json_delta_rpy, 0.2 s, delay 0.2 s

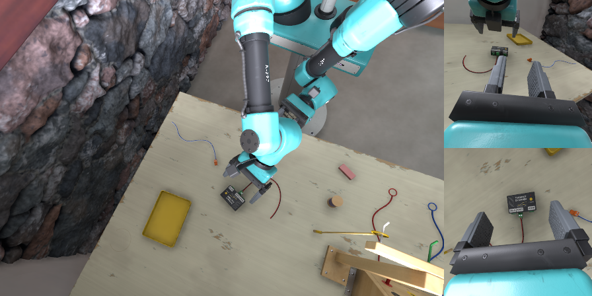R 792 59 111, 64 -18 -75, -27 -96 0, 94. L 576 69 107, 94 -33 8, -33 -94 -4, 38. Camera 899 122 772, -25 -24 -94, -51 86 -8

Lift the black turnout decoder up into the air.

{"right": {"position": {"x": 7.7, "y": -2.9, "z": -19.3}, "rotation": {"roll": 0.0, "pitch": 0.0, "yaw": -0.5}, "grip": 0.89}, "left": {"position": {"x": 0.0, "y": -0.1, "z": 0.0}}}
